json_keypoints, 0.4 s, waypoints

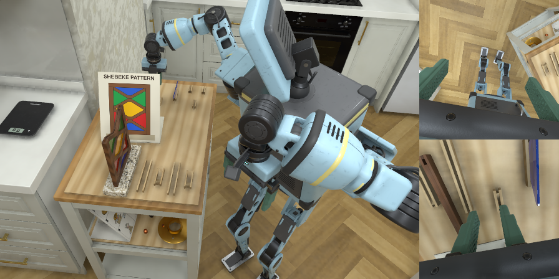R 78 -741 982, 0 0 -100, -70 71 0, 30. L 402 140 1324, 1 -1 -100, 0 -100 1, 110. Base. Camera 772 402 1919, -48 -51 -71, -76 65 4
{"right": {"points": [77.9, -741.3, 1101.9, 95.3, -759.3, 981.9, 60.0, -723.7, 981.9]}, "left": {"points": [400.7, 141.1, 1443.8, 401.9, 75.5, 1324.1, 401.7, 205.5, 1323.4]}, "base": [0.0, 0.0, 0.000]}

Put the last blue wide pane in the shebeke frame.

{"right": {"points": [-5.4, -708.8, 1060.0, 12.1, -727.4, 940.2, -22.9, -691.7, 939.9]}, "left": {"points": [400.7, 141.3, 1443.6, 401.8, 75.6, 1323.9, 401.7, 205.6, 1323.3]}, "base": [-0.1, -0.1, 0.000]}
